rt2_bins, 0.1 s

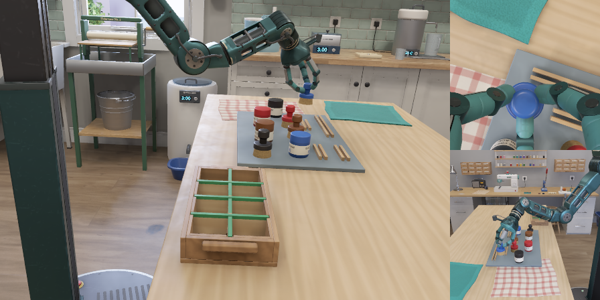R 682 43 998, 48 0 -87, -44 -87 -24, 23, tips 0 -20 153, 17 10 153, -17 10 152. Base. Camera 35 -1094 1251, 30 89 -35, 95 -30 4

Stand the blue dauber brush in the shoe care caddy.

0 123 116 133 129 129 123 242 128 128 128 128 128 128 128 128 128 128 128 128
